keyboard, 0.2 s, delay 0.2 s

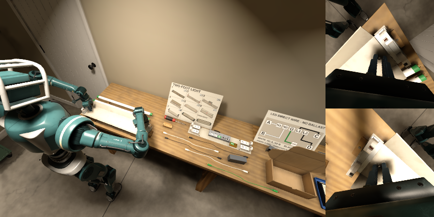R -155 1000 651, 0 100 -1, -86 0 -51, 14. L -626 995 844, -1 100 -1, -25 1 97, 14. Base. Camera 1050, 1 76 65, 100 -1 0

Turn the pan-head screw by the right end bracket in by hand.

R> s1 q19 L> f1 q18
